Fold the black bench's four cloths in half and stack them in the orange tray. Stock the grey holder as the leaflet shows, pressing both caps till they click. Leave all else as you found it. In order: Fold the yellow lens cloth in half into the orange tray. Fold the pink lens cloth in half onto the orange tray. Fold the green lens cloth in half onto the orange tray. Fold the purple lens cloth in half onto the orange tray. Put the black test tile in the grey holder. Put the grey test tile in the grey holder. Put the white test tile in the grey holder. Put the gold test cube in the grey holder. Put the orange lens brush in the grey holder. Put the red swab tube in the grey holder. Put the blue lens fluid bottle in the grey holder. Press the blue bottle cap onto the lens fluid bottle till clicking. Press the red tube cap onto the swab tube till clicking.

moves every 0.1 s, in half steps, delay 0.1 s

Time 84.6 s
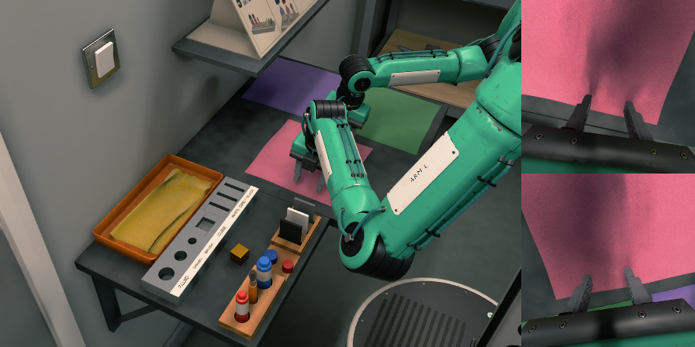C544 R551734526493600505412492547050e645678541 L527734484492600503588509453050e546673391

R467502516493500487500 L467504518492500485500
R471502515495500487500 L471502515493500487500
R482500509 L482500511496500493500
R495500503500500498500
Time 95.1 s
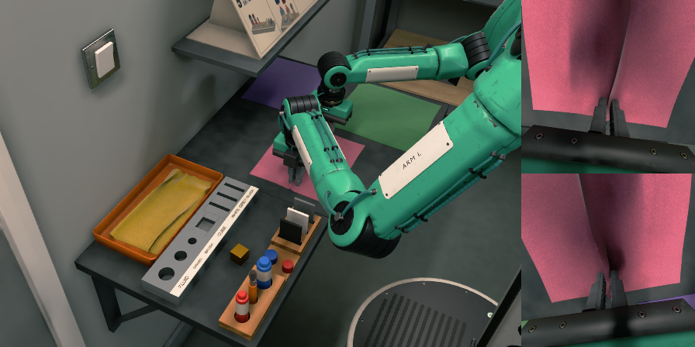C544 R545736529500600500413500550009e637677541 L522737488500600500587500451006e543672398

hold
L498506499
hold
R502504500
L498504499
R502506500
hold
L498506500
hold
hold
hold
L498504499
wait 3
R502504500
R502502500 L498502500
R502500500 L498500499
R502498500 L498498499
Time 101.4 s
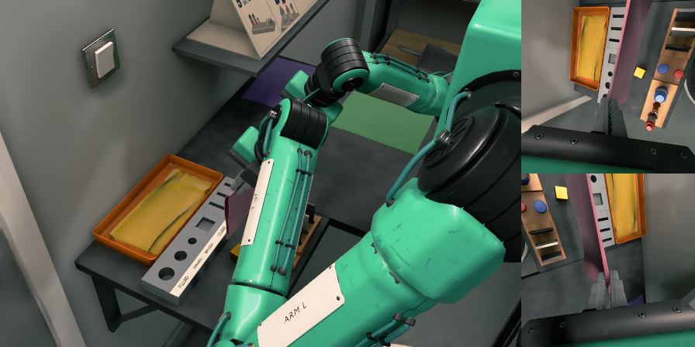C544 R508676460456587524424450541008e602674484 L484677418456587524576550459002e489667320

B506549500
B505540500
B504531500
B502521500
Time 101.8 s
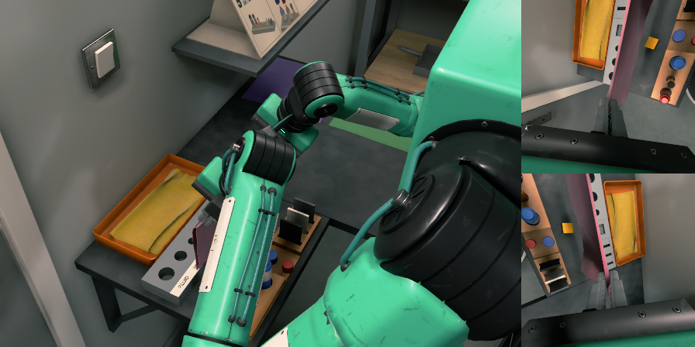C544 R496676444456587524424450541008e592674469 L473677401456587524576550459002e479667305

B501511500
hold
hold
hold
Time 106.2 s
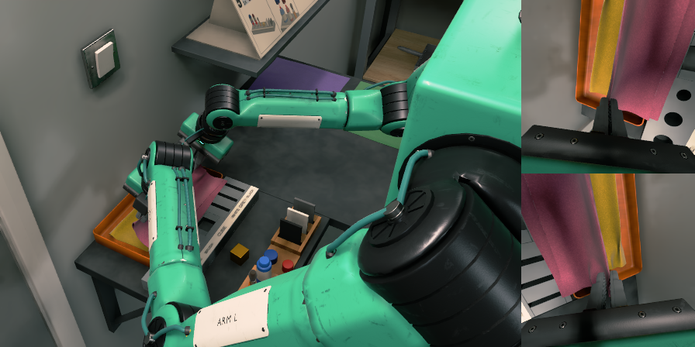C544 R460717482463591520420458544008e574668474 L437716440463591520580542456002e476662338

R487518507500500498500 L485520506
R485520508 L485518508
R483518506 L485518508500500500500
R485516506 L483516508
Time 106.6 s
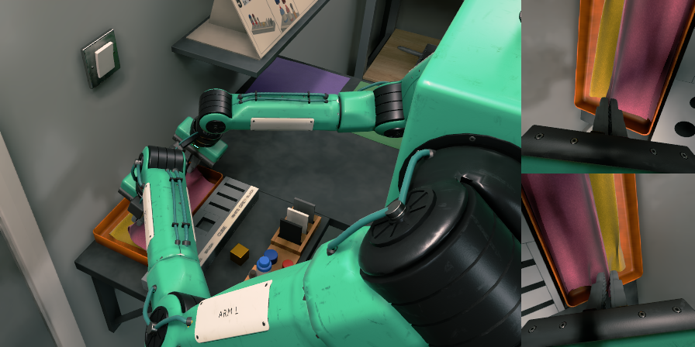C544 R456722484464591520420459544008e569668472 L434722442464591520580541456002e477661342

R485514508500500498500 L483514506500500498500
R483514508 L485514506
R483514506 L485514508
R485514506498500499500 L483514506500500500500
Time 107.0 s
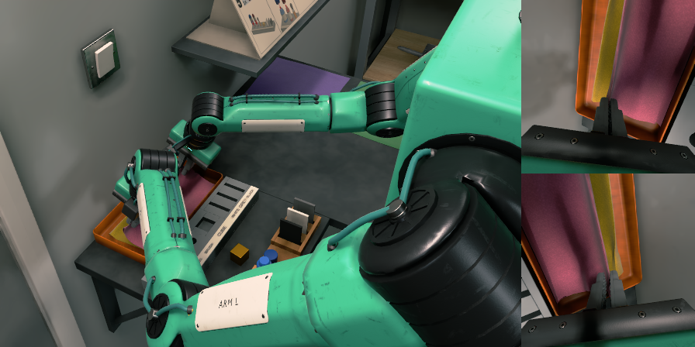C544 R453725486465592519419460544008e565667471 L430725444465592519581540456002e477659346

R487510507 L485510506
R485506508 L487508505
R487506505 L487506505
R487506505 L487506505
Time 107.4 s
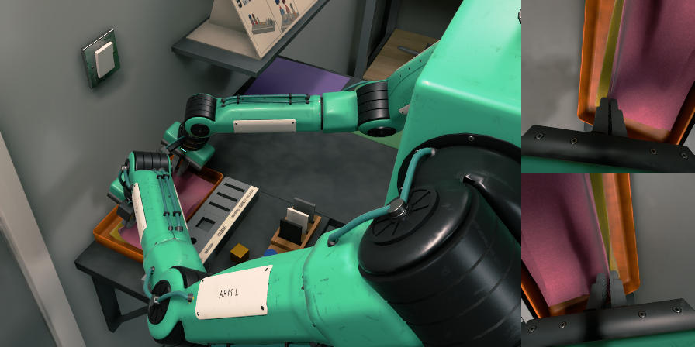C544 R450728487466592518419461544008e561666471 L427728446466592519581539456002e477658349

R489506505 L487506505
R489504505 L489504505
R495502503 L494502501
hold
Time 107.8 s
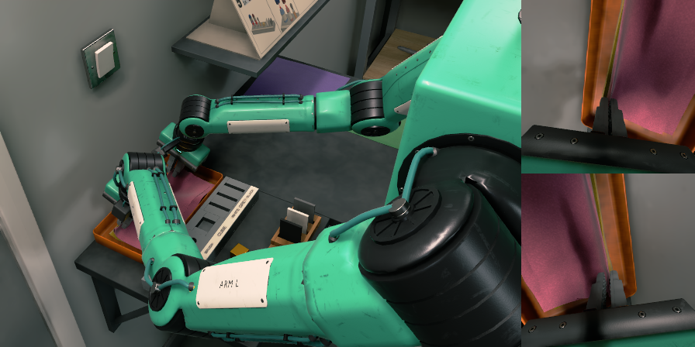C544 R447730489466592518419461544008e558665470 L424730447465592519581539456002e477656353

R501498498 L501498498
hold
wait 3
R499496496
hold
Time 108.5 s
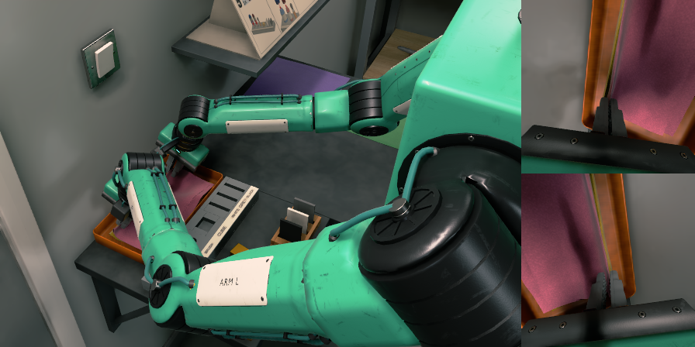C544 R447730489466592518419461544008e558665470 L423730447465592519581539456002e477656353

hold
hold
R501498498500500500505 L501498498500500500511
hold
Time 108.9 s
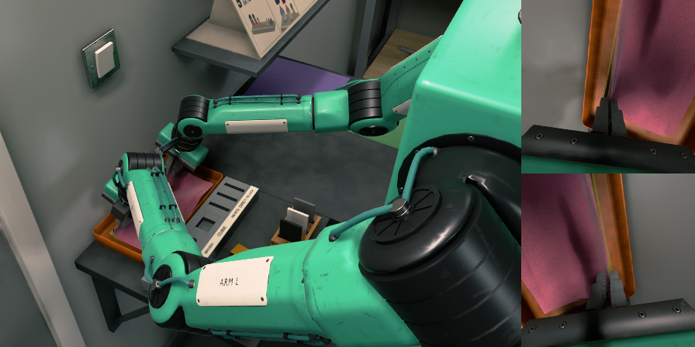C544 R446730489466592518419461544009e557665470 L424730447465592519581539456002e477656353

hold
L501496498
hold
hold
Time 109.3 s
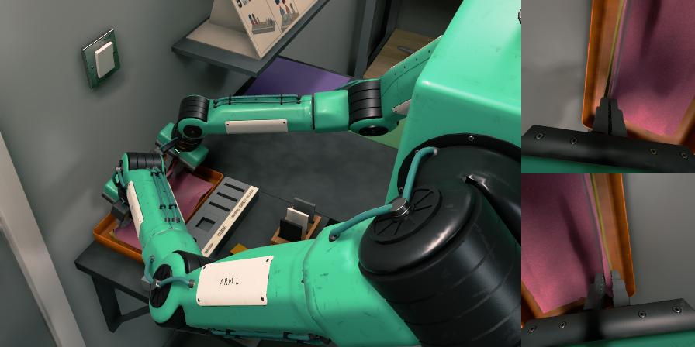C544 R446730489466592518419461544013e557665470 L424730447465592519581539456005e477656353

R501496498502500501513 L501498498500500500513
hold
R502498500500500500500
hold
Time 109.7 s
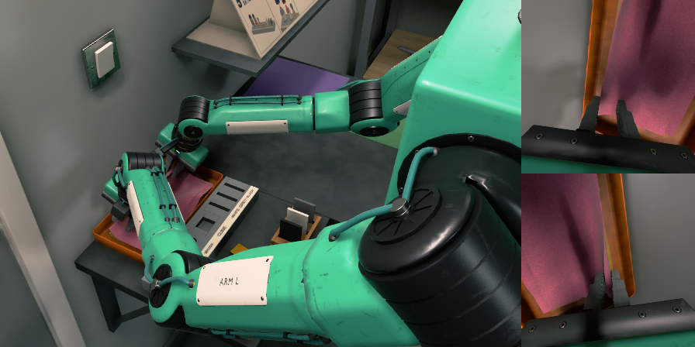C544 R446730489465592519419460544013e558665470 L424730447466592519581539456026e477656353

hold
hold
R501498498500500500504 L501498498500500500503
R503492495 L503492497
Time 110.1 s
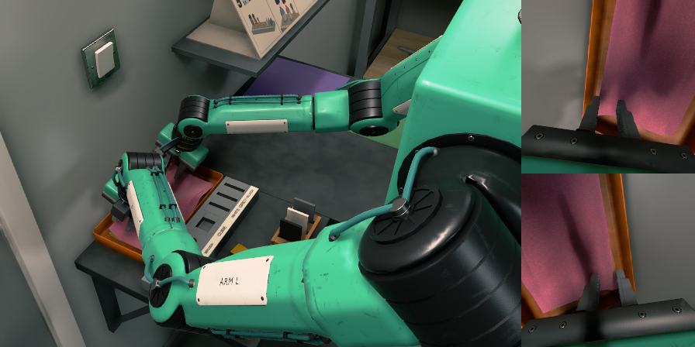C544 R446730489466592518419461544030e558665470 L424730447466592519581539456026e477656353

R505482495500500500503 L505482495500500500504
R507474496 L507474494
R507472496500500500503 L506474492500500500504
R507474494 L507474494
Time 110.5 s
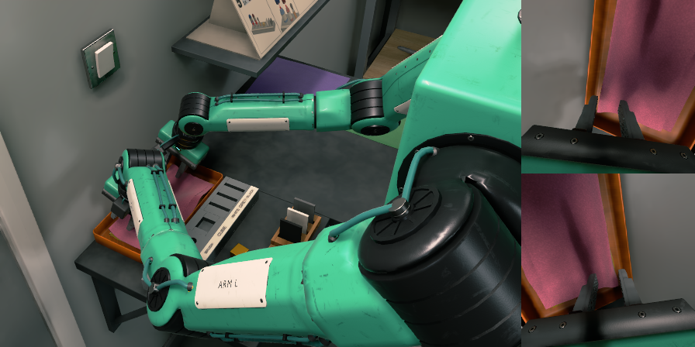C544 R447727489466592518419461544033e559665471 L424727447466592519581539456032e476656352

R507476494500502500504 L507474494500500500503
R517472486e512506499 L517470486500500498500
R537466473499500496503e527512500 L536466471499500496504
R552462461499498494500 L552464461499500496500
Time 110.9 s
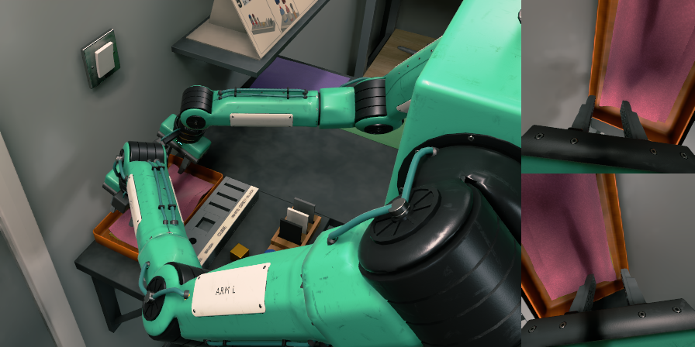C544 R449722487466592518420461545040e561665472 L426722446466592518581539456039e475657348

R557460457499500494504 L557462457497500495503
R556462458497500495500 L557462457497500495500
R554464460497500495503 L554464458497500495504
R556464458497500495500 L554464458497500495500
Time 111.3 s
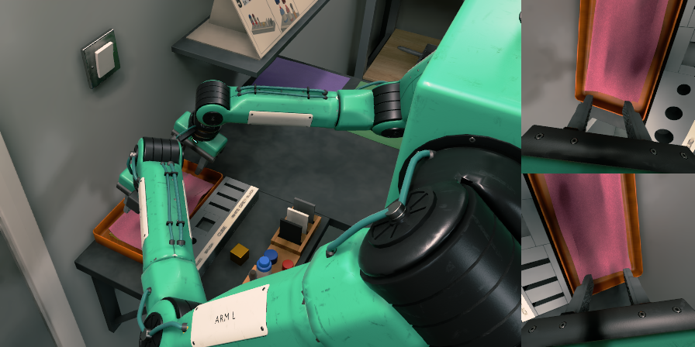C544 R461713478469594517418465545050e573668473 L439713436469594517582535455050e475663335

R556462458497500495500 L556464458497500495500
R557468455497500495500 L557468455497500495500
R558476453499500494500 L560476452497500495500e503510462
R562482450499500496500 L562480452
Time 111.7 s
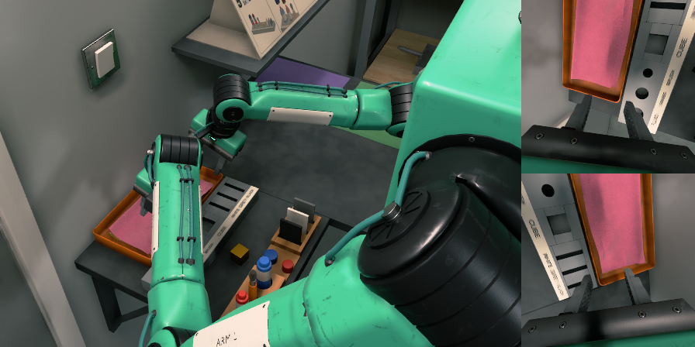C544 R472707471472595515417468546050e579669474 L449707429472595515583532454050e476665329

R562482452499500496500 L560484450499500496500
R562482452497500497500 L561484448
R560482452 L562482450497500497500
R562484452499500496500 L562482450
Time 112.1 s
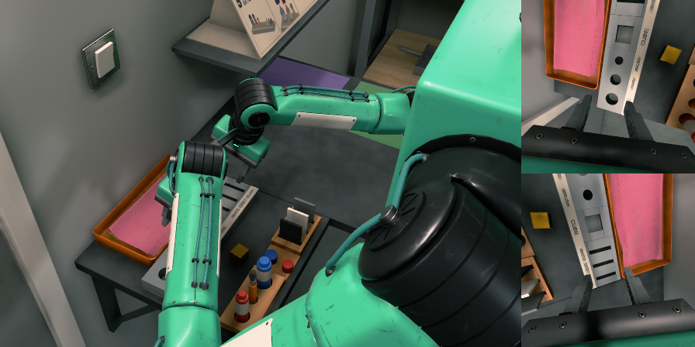C544 R486703460475596514416471546050e590671473 L463703418475596515584529454050e479669318

R562482452499500496500e535508485 L560482452497500497500
R562482452e535508485 L560484450
R560484450497500497500e534508488 L560484450497500497500
R547488464e523504492 L546488462
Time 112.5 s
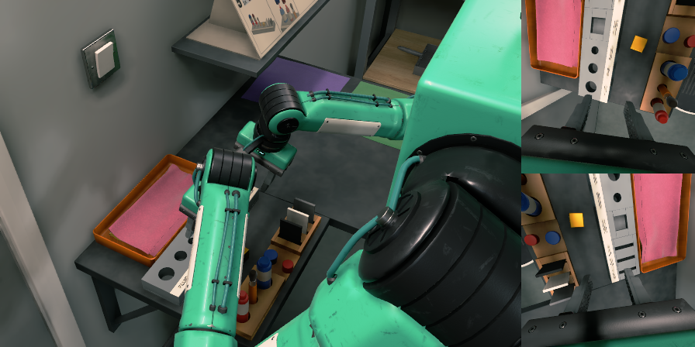C544 R497700451476596513416473547050e596673470 L474700409476596513584527454050e482670312

R522492482e509502496 L522492482
hold
hold
hold
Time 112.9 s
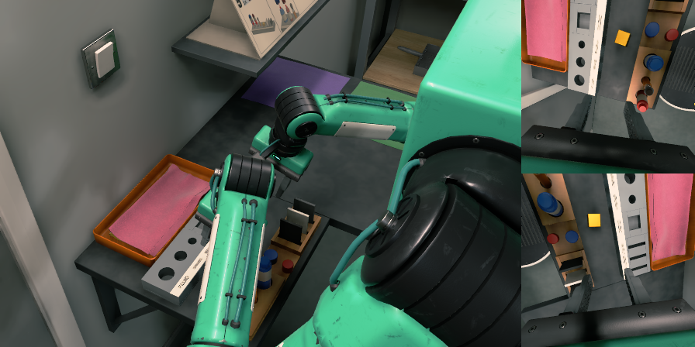C544 R503698447477597512416474547050e599673469 L480698404477597512585526453050e484672309

hold
hold
R503498497 L503498497
hold
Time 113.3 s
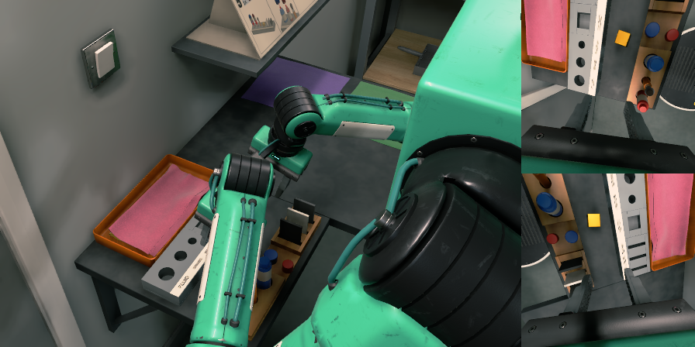C544 R503698446477597512415474547050e599673469 L480698404477597512585526453050e484672309

hold
hold
B500498500
B499493500
R502500500 B498486500
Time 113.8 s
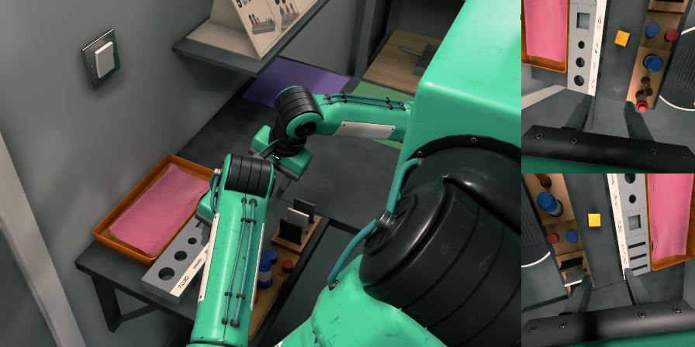C544 R504698447477597512415474547050e600673470 L480698405477597512585526453050e484672310

B498479500
L505498503 B497472500
B496465500
B495458500
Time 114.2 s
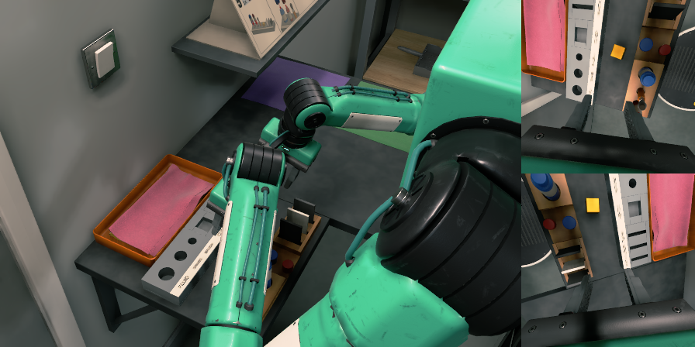C544 R510698456477597512415474547050e607673479 L487698414477597512585526453050e491672319

B495452499
B494447499
B493443499
B492438500
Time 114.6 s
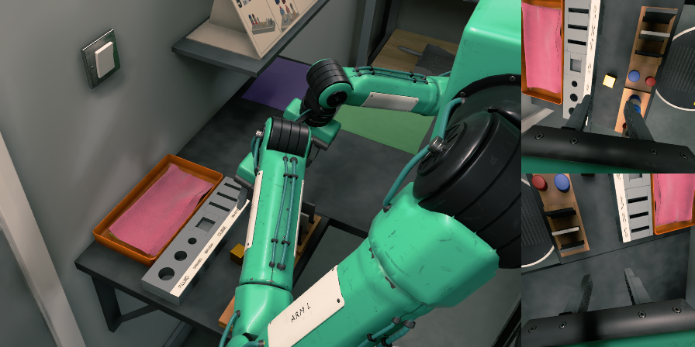C544 R523698474477597512416474547050e619673497 L500698432477597512584526453050e503672337

B492434500
B492430500
B492428499
B492426499
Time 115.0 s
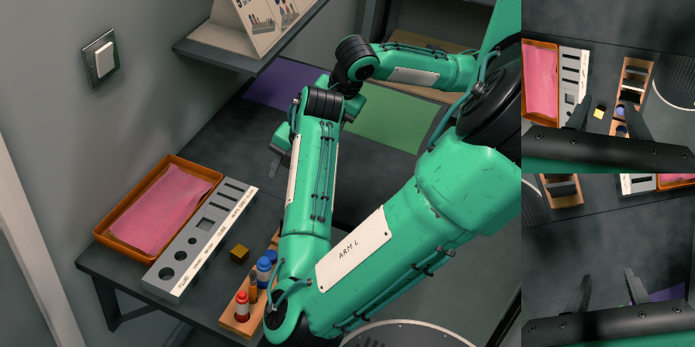C544 R540698498477597512416474547050e636673521 L517698456477597512584526453050e520672361

B491425499
B491425500
B491426500
B492427499
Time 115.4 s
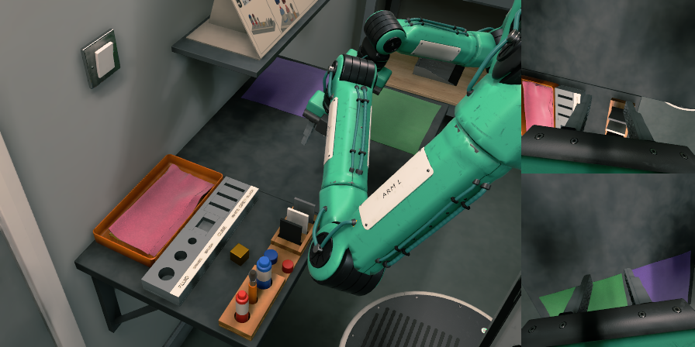C544 R556698521477597512416474547050e650673540 L533698479477597512584526453050e534672380

B492428499
B492431499
B492434500
B493438500
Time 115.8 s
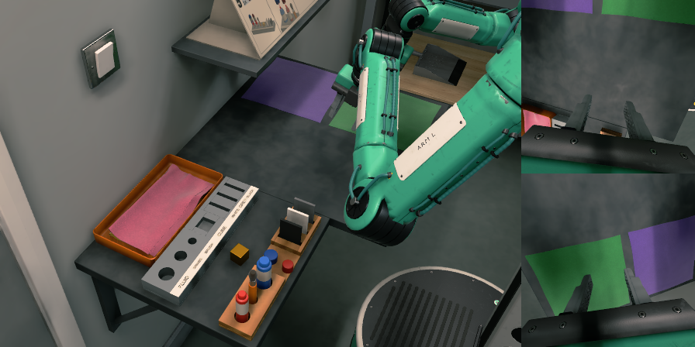C544 R576699548477597512416474547050e672673570 L552698506477597512584526453050e555672411

B494442500
B494447499
B494453499
B495459500
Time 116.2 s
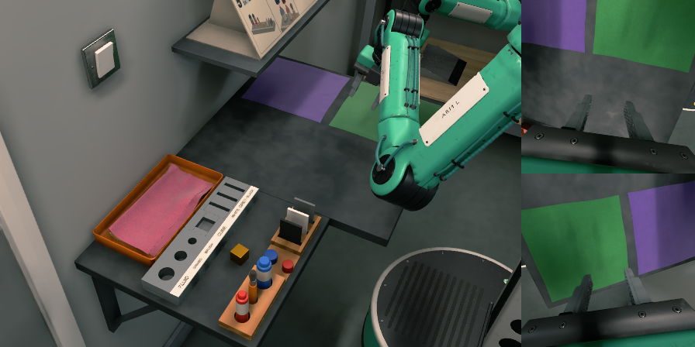C544 R588699565477597512416474547050e682673585 L564698523477597512584526453050e566672425

B496465500
B497472500
B497478500
B498485500
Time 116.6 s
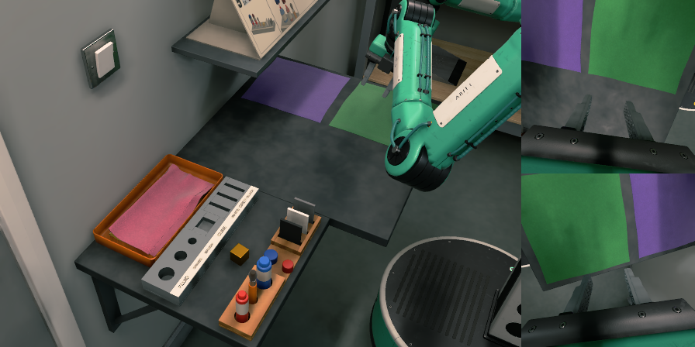C544 R596698577477597512416474547050e692673599 L573698535477597512584526453050e576672439

B499493500
hold
hold
R503522495497500495500 L503522497497500495500
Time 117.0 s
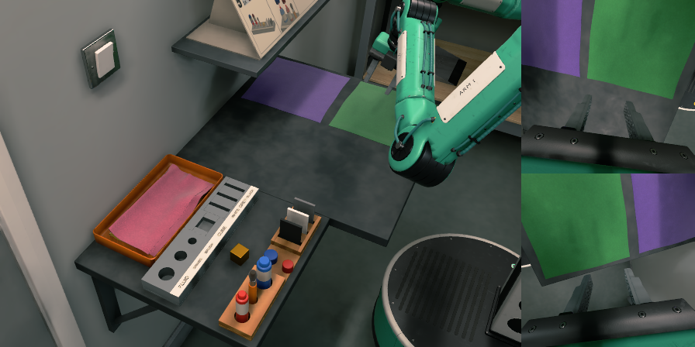C544 R597698578477597512416474547050e694673600 L574698536477597512584526453050e577672441

R510544498496500491500 L510546500496500491500
R512556499495500487500 L513556501493500487500
R512556497493500487500 L510556498493500487500
R509554496493502487500 L508556498495502487500
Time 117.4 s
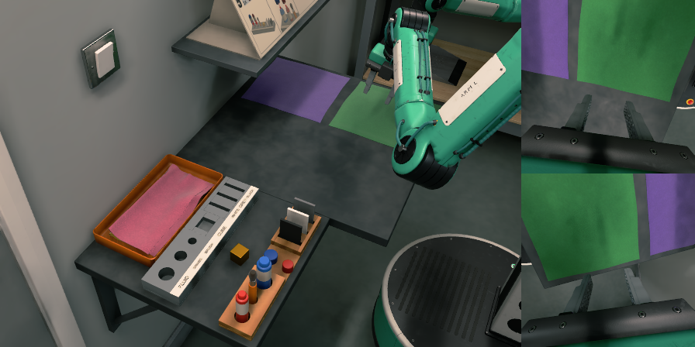C544 R599709578485599508414483548050e694674599 L575709536485599508586517452050e579673441

R509554496493502487500 L507556496495502487500
R509554494493500487500 L510554498495500487500
R509554496493500489500 L510554498493500489500
R509554496495500489500 L510554500493500489500
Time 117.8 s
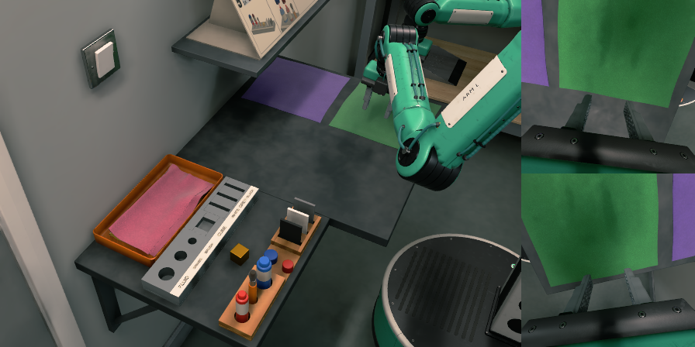C544 R600721577495600503413494549050e694675597 L577721536494600503587506451050e582674442

R509550496495500489500 L508550500495500489500
R505530497496500493500 L506532499498500492500
hold
L501500498500500500500
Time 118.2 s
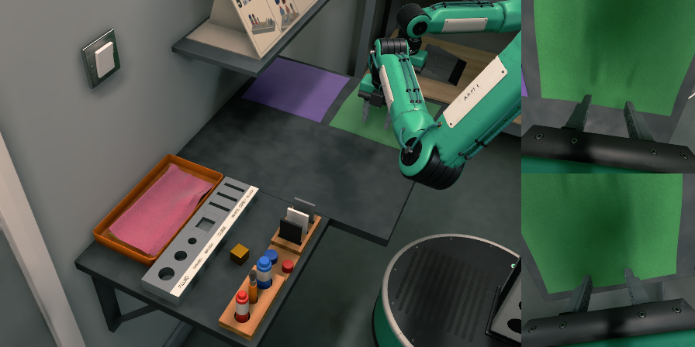C544 R601728577500600500413500549050e693676596 L578728536500600501587500451050e583675443

hold
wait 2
R500500500 L500498500
R500500502 L500498502
hold
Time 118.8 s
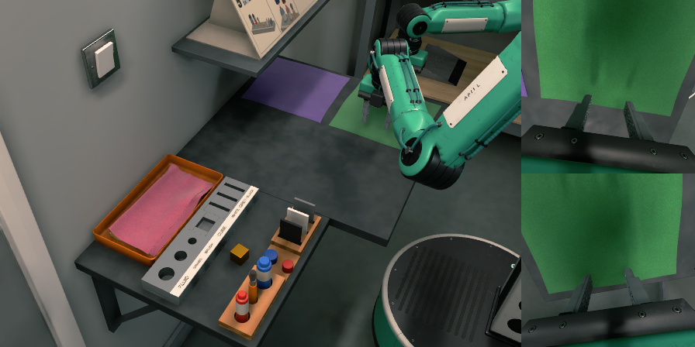C544 R601728577500600500413500549050e693676596 L578728536500600500587500450050e583675443

hold
hold
R502508500 L500510498
R502520501 L500522500
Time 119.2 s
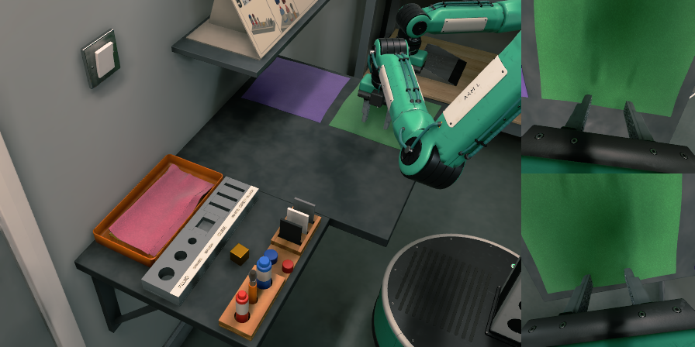C544 R601729577500600500413500549050e693676596 L578729536500600501587500451050e583675443

R501528504 L500530500
R501526504 L500528500
R500520502 L502522500
R502514500 L501516498
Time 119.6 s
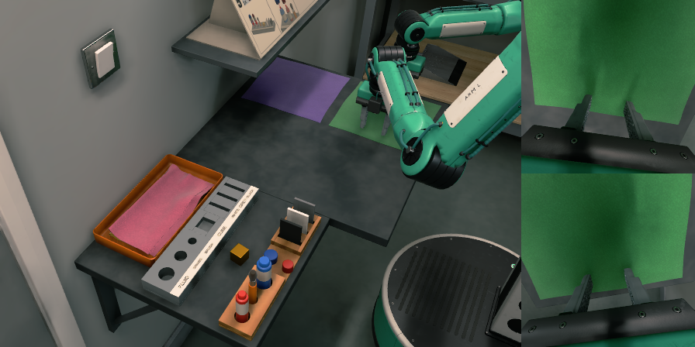C544 R601734578500600500413500550050e693676596 L577735537500600500587500451050e584676444

R501506498
hold
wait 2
R500500500 L502500500
R500502500 L502502500
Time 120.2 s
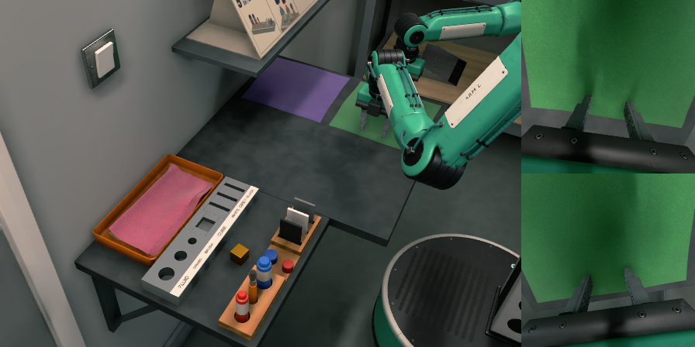C544 R601736578500600500413500549050e693676595 L578736536500600500587500450050e585676444

R501504498 L502504500
R501504498 L500506498
R501504498 L500506498
R501504498
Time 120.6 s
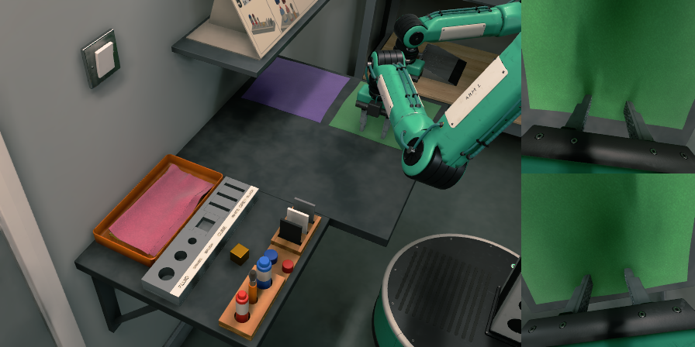C544 R601736578500600500413500550050e693676595 L578737537500600500587500450050e585676444

hold
hold
L501504498
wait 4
R501504498500500500494 L500506498500500500493
hold
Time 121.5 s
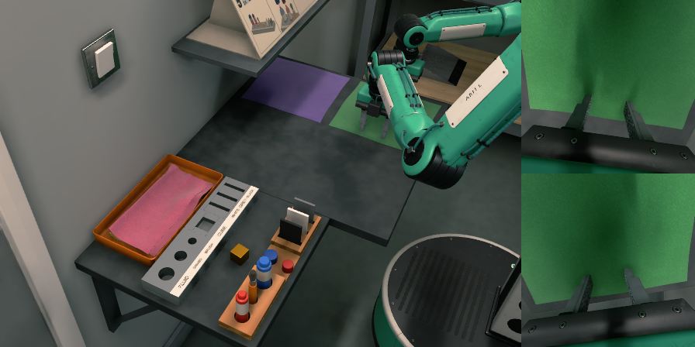C544 R601736578500600500413500550050e693676595 L578737537500600500587500450050e585676444

L501504498
hold
R502506500500500498492 L501504498500500500493
L501506498
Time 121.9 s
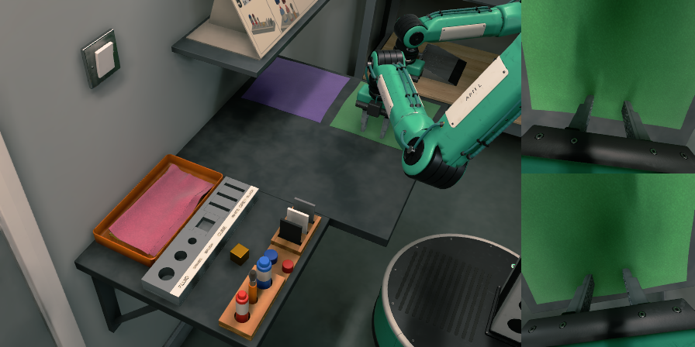C544 R601736578500600500413500550038e693676595 L578737537500600500587500450038e585676444

R502504500500500500500
hold
R504504499500500500494 L500504498500500500493
hold
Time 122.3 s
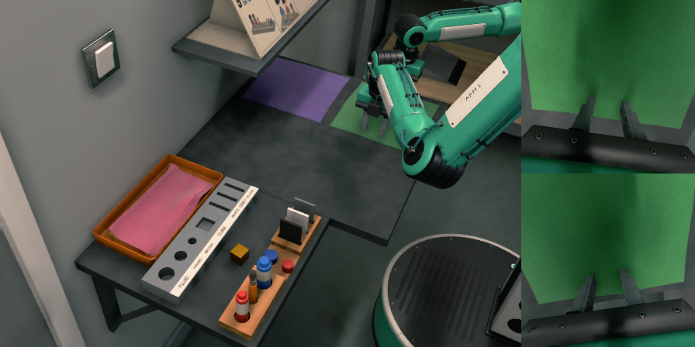C544 R601736578500600500413500549032e693676595 L578737537500600500587500450032e585676444

hold
R502506500 L501506498
R502506500500500498493 L501506498502500500493
R502504500
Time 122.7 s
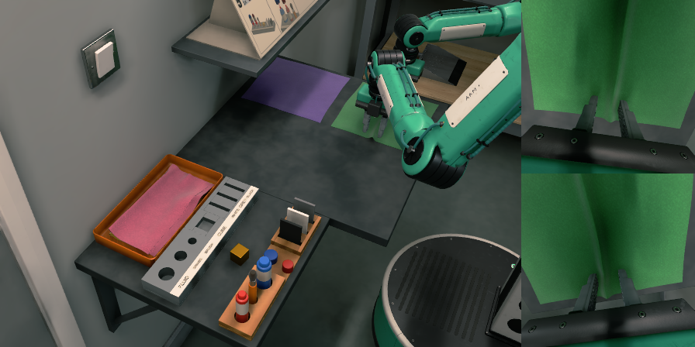C544 R601736578500600500413500549026e693676595 L578737537500600500587500450026e585676444

hold
L500504498
R503506497500500500494 L501504498500500500493
hold
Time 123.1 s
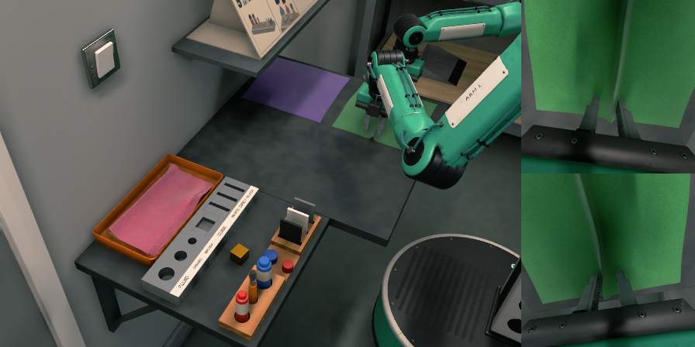C544 R601736578500600500413500549021e693676595 L578737537500600500587500450020e585676444

R503504497 L501506498
hold
R504504499500500498493 L501504498500500500493
hold
R504506499
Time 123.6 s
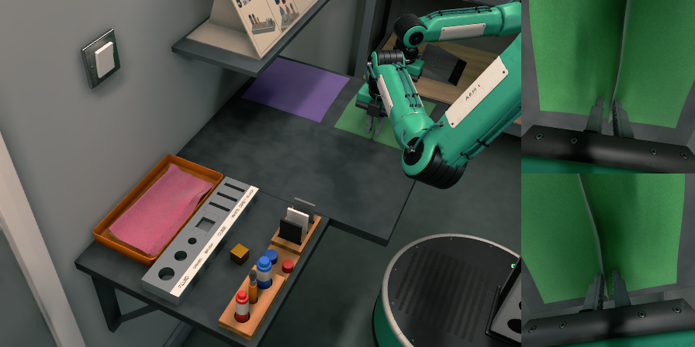C544 R601736578500600500413500549014e693676595 L578737537500600500587500450014e585676444

L501506498
R504504499502500500493 L501506498500500500493
R504504499502500500493 L501506498500500500493
hold
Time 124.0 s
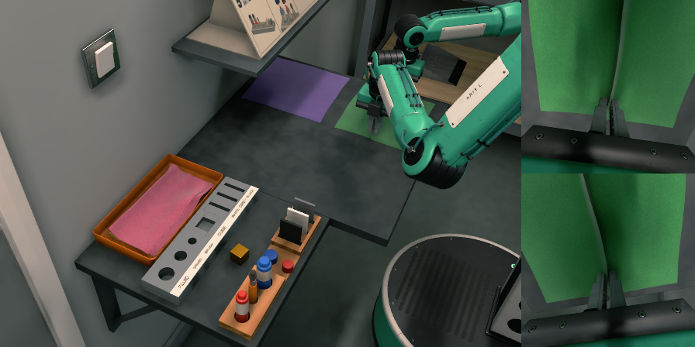C544 R602736578500600501413500549005e693676595 L578737537500600500587500450006e585676444

R500506500 L498504499
hold
L500506498
R500504500
hold
hold
L500504498
hold
hold
L500506498
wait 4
L498504499
R500506500
hold
R500504500 L500506498
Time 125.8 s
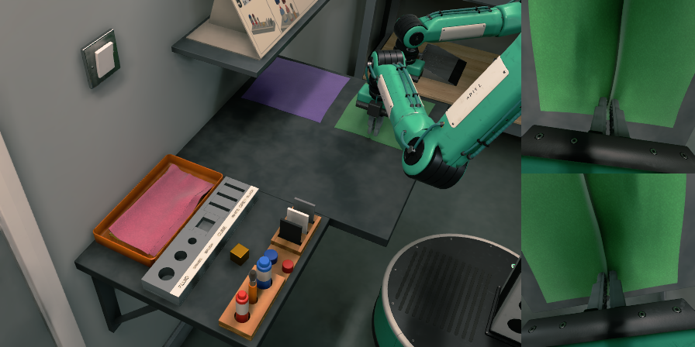C544 R602736578500600500413500549006e693676595 L578737537500600500587500450006e585676444

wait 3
L498504499
hold
hold
L500506498
hold
hold
R500506500
L498504499
R500504500
L500506498
hold
hold
L498504499
hold
hold
L500506498
hold
R500506500
hold
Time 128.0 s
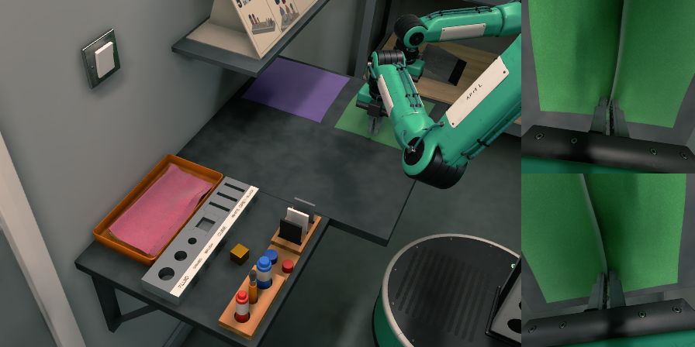C544 R602736578500600500413500549006e693676595 L578737537500600500587500450006e585676444

R500504500
L498504499
hold
hold
L500506498
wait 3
R500506500 L498504499
hold
R500504500
L500506498
hold
hold
R500502500 L500504498
L498502499
R500500500
R500498500 L500498498
R500490500500500500495 L500492498
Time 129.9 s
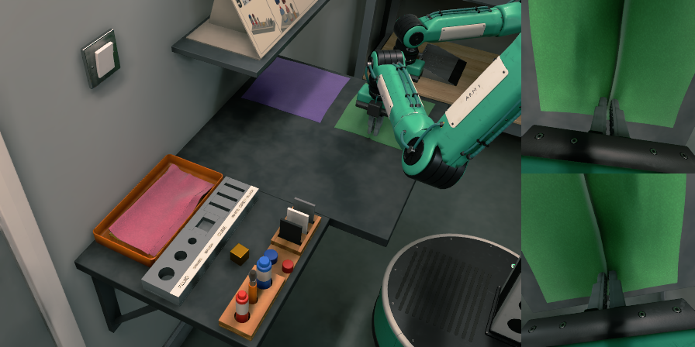C544 R601736578500600500413500549005e693676595 L578737537500600500587500450005e585676444

R500482500 L500484498500500500495
R501478498 L500478498
R501476498 L501474498500500502500
R500462500503500505500 L500462498503500505500
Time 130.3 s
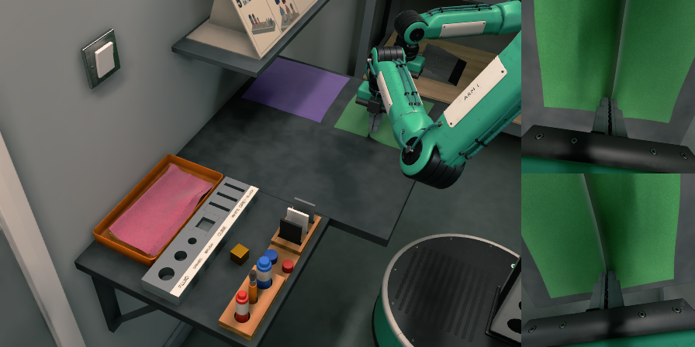C544 R601732578500600500413500549002e693676596 L577733537500600500587500450002e584676444

R499446502504500509500 L498446499506500509500
R499440502505500511500 L496438501507498511500
R496438501507500511500 L496436499505498511500
R494438501507500511500 L494436499505500511500
